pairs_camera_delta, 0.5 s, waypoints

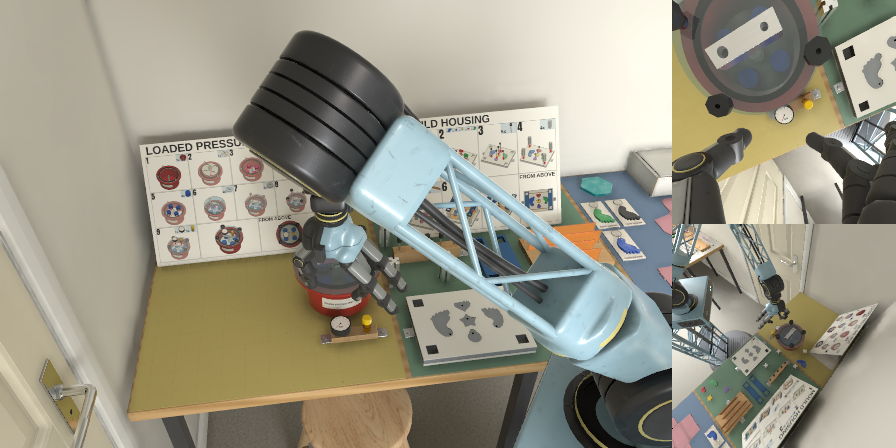R 2 124 1136, 6 77 63, 92 20 -33, 72, tips 0 -56 176, 30 125 157, 0 40 178, -30 125 157. Camera 974, -4 -77 -64

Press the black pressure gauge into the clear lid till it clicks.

position x=+4 y=+37 z=+28 rotation rx=-0.2 ry=-0.2 rz=-0.1 grip=-26 thumb thumb_x=+0 thumb_y=+18 thumb_z=-1 index index_x=+0 index_y=-2 index_z=+2 middle middle_x=+0 middle_y=-19 middle_z=-4 ring ring_x=+0 ring_y=-3 ring_z=+3
